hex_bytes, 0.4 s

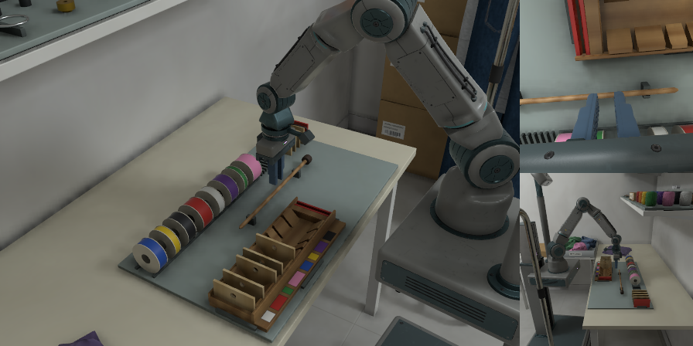R 27 770 1094, 0 100 0, -52 0 -85, 17. Base. Camera 897, -1 57 82, 100 2 0

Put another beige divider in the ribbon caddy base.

5C23FC827800800800D7F800800800
